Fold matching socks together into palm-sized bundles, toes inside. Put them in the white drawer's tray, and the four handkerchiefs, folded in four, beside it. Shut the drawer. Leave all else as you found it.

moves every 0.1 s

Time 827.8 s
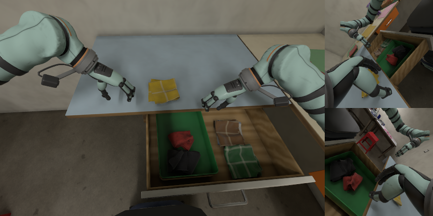C555 R542589315492600504401492493028t512519604i518560605m504560605e617573267 L467580316500600500400500502050t513492604i517429605m504429605e389549274 E495538

R477498528
R476499529t501497500i500503500m500502500
R475499530501499501500m500502500
R476499529t500497500i500502500m500503500
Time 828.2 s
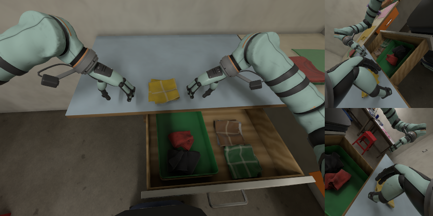C555 R532589328490599504401490492033t513517604i518562605m504562605e606574279 L467580316500600500400500502050t513492604i517429605m504429605e389549274 E495538

R478499526t500498500m500502500
R483499520t500498500i500502500m500502500
R488499514
R493500508
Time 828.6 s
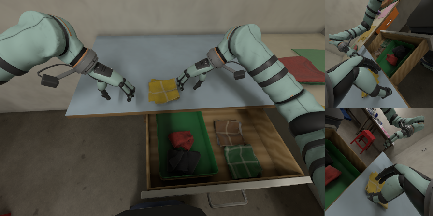C555 R526589337490599504401490492037t513515604i518564605m504564605e596573287 L467580316500600500400500502050t513492604i517429605m504429605e389549274 E495538

R497499502t500499500
hold
R500499499500500501500
hold
